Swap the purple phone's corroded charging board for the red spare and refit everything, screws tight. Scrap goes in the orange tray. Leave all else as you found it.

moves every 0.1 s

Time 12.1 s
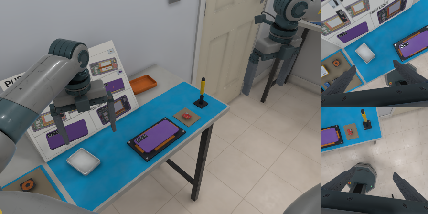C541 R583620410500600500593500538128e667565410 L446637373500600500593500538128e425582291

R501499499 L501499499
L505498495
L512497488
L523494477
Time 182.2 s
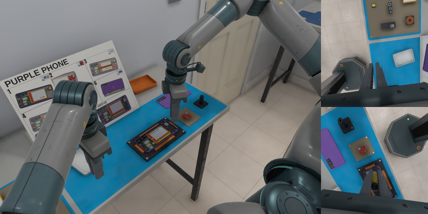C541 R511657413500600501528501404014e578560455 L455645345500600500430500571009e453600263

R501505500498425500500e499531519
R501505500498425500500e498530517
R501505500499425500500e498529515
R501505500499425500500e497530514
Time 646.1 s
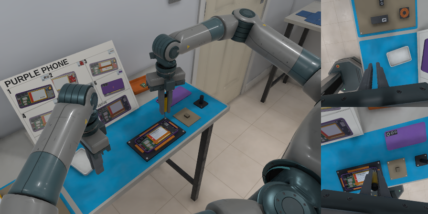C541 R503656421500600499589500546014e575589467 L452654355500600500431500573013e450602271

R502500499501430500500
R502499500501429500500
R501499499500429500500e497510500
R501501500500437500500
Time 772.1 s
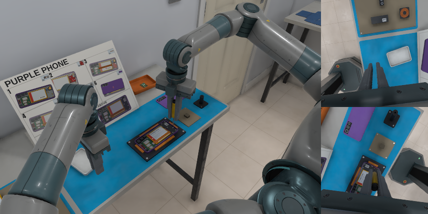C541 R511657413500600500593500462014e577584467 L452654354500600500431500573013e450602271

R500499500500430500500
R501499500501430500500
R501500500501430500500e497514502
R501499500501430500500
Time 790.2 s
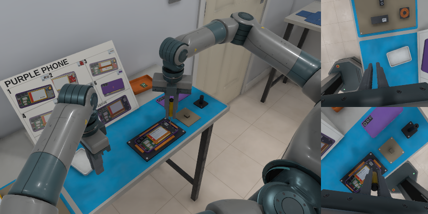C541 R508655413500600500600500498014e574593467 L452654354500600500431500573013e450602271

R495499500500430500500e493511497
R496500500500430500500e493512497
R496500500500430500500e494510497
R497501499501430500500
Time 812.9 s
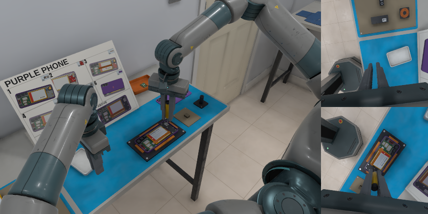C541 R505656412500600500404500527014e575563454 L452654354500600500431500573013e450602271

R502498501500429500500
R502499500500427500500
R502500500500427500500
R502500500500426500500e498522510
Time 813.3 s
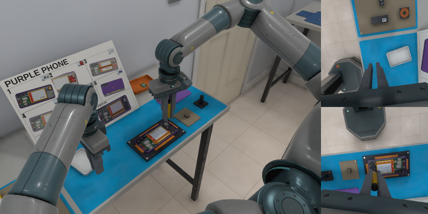C541 R505656412500600500418500443014e574571459 L452654354500600500431500573013e450602271

R502500501500427500500
R501499500500428500500
R501499500500429500500
R501499501500429500500
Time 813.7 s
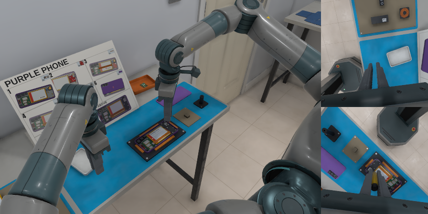C541 R505656413500600500491500400014e574578462 L452654354500600500431500573013e450602271

R502500501500430500500e498518506
R501500501500430500500
R501500500500430500500
R501499500500430500500
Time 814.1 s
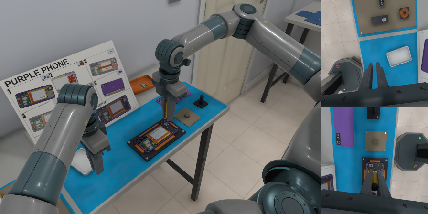C541 R505657413500600500569500428014e573584464 L452654354500600500431500573013e450602271

R501499500500430500500e497516503
R501499500500430500500
R501500500500430500500
R501500500500430500500e497513501
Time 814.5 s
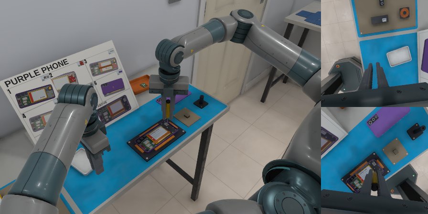C541 R505656413500600500600500504014e573589465 L452654354500600500431500573013e450602271

R501500500500430500500
R500499500501430500500
R500499500501430500500
R501499499501430500500
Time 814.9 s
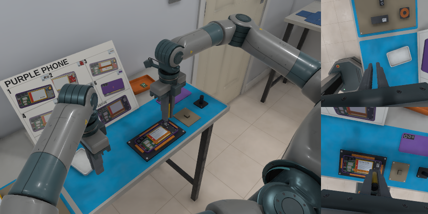C541 R505657413500600500563500578014e572593465 L452654354500600500431500573013e450602271

R501499499500430500500
R502500499500437500500e498508500
R502505500500458500500
R502508500500487500500
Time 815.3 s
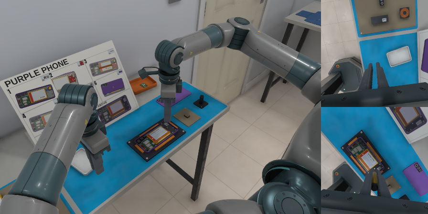C541 R505657413500600500502500600014e571596466 L452654354500600500431500573013e450602271

R501506500500522500500
R501506500500549500500
R501506501500565500500
R502506501500570500500
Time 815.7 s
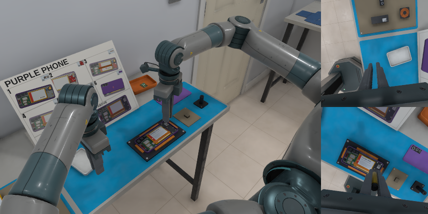C541 R505657413500600501554500584014e571595465 L452654354500600500431500573013e450602271

R502506501499571500500
R502506501499572500500e502493500
R502506500500572500500
R502506500500572500500
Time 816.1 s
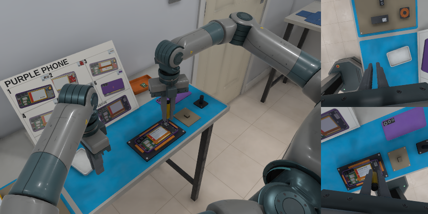C541 R505657413500600500599500515014e572592465 L452654354500600500431500573013e450602271

R502506500500571500500
R502506500500571500500
R502506500500572500500e502490499
R502506499500572500500e502488498
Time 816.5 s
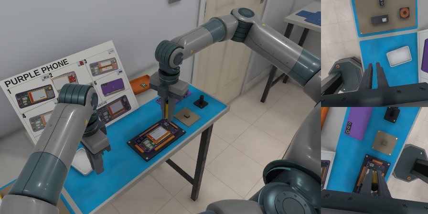C541 R505657413500600500576500435014e573588465 L452654354500600500431500573013e450602271

R502506499500572501500
R502506499500571500500
R502506499500571500500
R502506499499572500500
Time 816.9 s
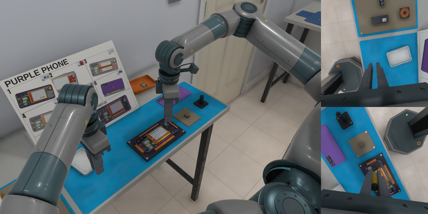C541 R505657413500600501502501400014e573583463 L452654354500600500431500573013e450602271

R502506499499572501500
R501506499500572500500e500486494
R501506499500572500500e499484492
R501505499500572500500e499483491
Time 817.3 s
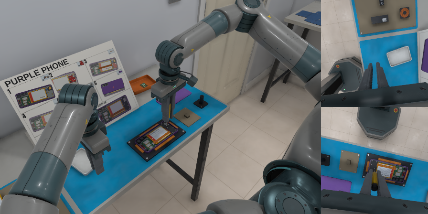C541 R505657413500600500425500433014e574577461 L452654354500600500431500573013e450602271

R501505499500572500500e500484492
R501505499499573500500e500484491
R501505500499574500500
R501505500499575500500
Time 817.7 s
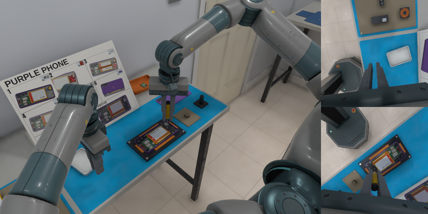C541 R505657412500600500401500514014e574570458 L452654354500600500431500573013e450602271

R501505500500567500500
R501505500500545500500
R501505500500522500500
hold
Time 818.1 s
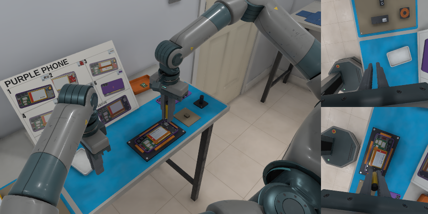C541 R505657412500600500420500560014e574565455 L452654354500600500431500573013e450602271

hold
hold
R501501500500500500500
R501496499500495500500
R502496499500474500500
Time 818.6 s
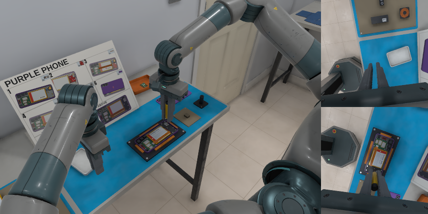C541 R505657412500600500418500557014e574565455 L452654354500600500431500573013e450602271

R502496499500451501500
R503498500500435501500
R502499500500429500500
R502499501500427500500
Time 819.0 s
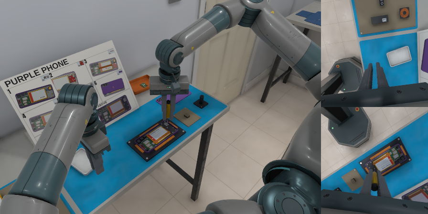C541 R505656412500600500401500484014e575571459 L452654354500600500431500573013e450602271

R501499500500427500500
R502499500500428500500e497518507
R502500500500429500500
R502500501500429500500
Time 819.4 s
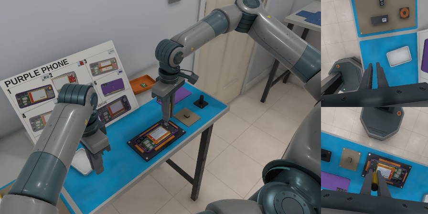C541 R505656412500600500449500414014e574577462 L452654354500600500431500573013e450602271

R502500501500429501500
R501500501500430501500
R501499501500430500500
R501499500500430500500
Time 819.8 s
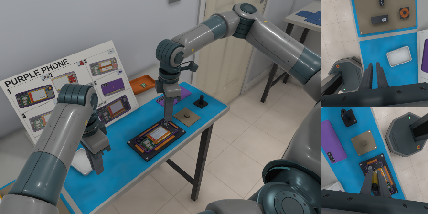C541 R505657413500600500531500405014e574584464 L452654354500600500431500573013e450602271

R501499500500430500500e497514502
R501500500500430500500
R501499500500430500500
R501499500501430500500
